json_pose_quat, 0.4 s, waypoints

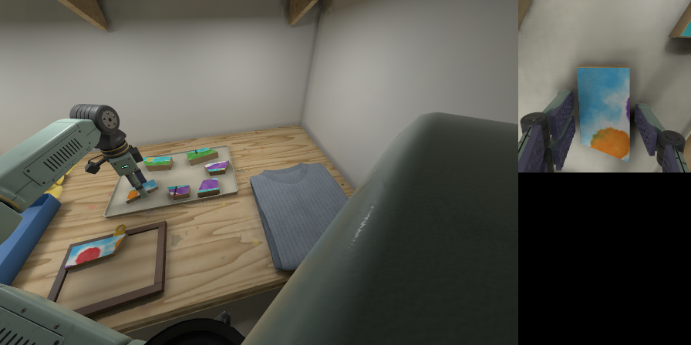R 786 -97 28, 0 0 -100, -99 16 0, 57. Base. Camera 212 -61 490, 49 -53 -69, -73 -68 0
{"arm": {"position": [0.786, -0.097, 0.028], "rotation": [0.000, 0.650, -0.760, 0.000], "gripper": 0.057}, "base": [0.000, 0.000, 0.000]}

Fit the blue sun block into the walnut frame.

{"arm": {"gripper": 0.035}}
